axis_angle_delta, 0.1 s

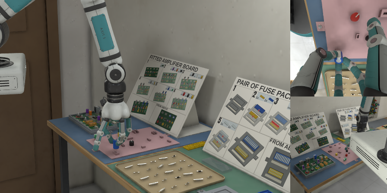R 471 -46 49, 0 0 -100, 81 -59 0, 16, tips 0 -16 146, 96 -31 142, 10 13 146, -10 13 146, -93 -30 144. Base. Camera 228 -1583 650, 21 94 -27, 98 -22 0

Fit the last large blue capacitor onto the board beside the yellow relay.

position: 0.4 3.9 1.2; rotation: -0.03 0.94 -0.33 0.1; gripper: 0.1; thumb: 0.0 1.5 -0.9; index: -0.4 0.1 0.2; middle: -0.8 -1.1 -0.8; ring: 0.9 -1.2 -0.8; little: 0.2 0.1 0.1
base: 0.0 0.0 0.0
